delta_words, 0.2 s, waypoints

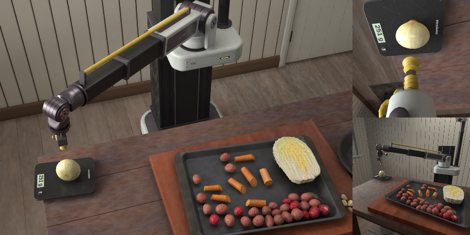R -393 1299 1140, -5 100 5, 96 4 28, 40. Camera 1482, 0 71 70, 100 0 0

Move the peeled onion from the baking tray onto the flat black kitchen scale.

R up 25 tipaway 0
